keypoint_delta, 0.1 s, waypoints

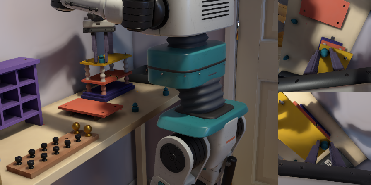R -148 325 1766, 0 100 0, -11 0 99, 34. L -173 325 1566, 0 100 0, -100 0 8, 34. Base. Camera 510, -1 29 96, 100 4 0

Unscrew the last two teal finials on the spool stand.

R500499499497500534505500467 L500501499535499497467499503 B500500500
